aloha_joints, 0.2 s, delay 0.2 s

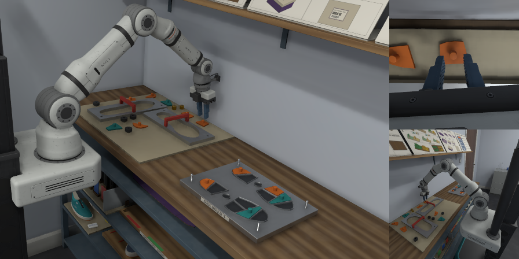R joints -3 44 84 1 42 -3, 716 38 57, 17 2 -99, 9 -100 0, 28. Torso joints 508. Base. Camera -442 -1271 763, 59 69 -41, 78 -62 9
[-0.056, 0.772, 1.470, 0.010, 0.731, -0.044, 0.25, 0.508, 0.000, 0.000, 0.000]

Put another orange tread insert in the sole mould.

[-0.059, 0.801, 1.471, 0.010, 0.701, -0.040, 0.25, 0.508, 0.000, 0.000, 0.000]
